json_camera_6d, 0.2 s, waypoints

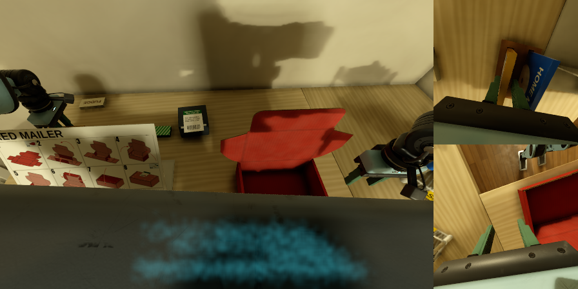R 394 99 494, 1 56 83, -100 -3 3, 50. L -551 -54 671, -1 56 83, 5 83 -56, 24. Base. Head 2 56. Camera 1419, 0 -56 -83
{"right": {"position": [0.394, 0.099, 0.494], "rotation": [-0.037, 0.830, -0.556, -0.999, -0.025, 0.029], "gripper": 0.050}, "left": {"position": [-0.551, -0.054, 0.671], "rotation": [0.999, -0.037, 0.035, 0.050, 0.829, -0.557], "gripper": 0.024}, "base": [0.000, 0.000, 0.000], "head": [0.039, 0.971]}

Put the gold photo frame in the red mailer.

{"right": {"position": [0.394, 0.099, 0.494], "rotation": [-0.037, 0.830, -0.556, -0.999, -0.025, 0.029], "gripper": 0.050}, "left": {"position": [-0.551, -0.054, 0.670], "rotation": [0.999, -0.037, 0.035, 0.050, 0.829, -0.558], "gripper": 0.021}, "base": [0.000, 0.000, 0.000], "head": [0.039, 0.971]}
